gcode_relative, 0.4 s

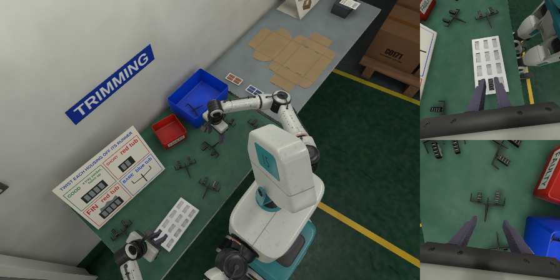R 487 -212 865, 2 -1 -100, 99 -13 2, 72. L 359 326 877, 3 -47 -88, -100 -7 0, 23. Base. Camera 22 319 2141, 33 -34 -88, -77 -63 -4

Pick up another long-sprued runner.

T1 G91 G1 X-10.9 Y5.0 Z-10.0 A0.2 B0.6 C0.3 S71.7
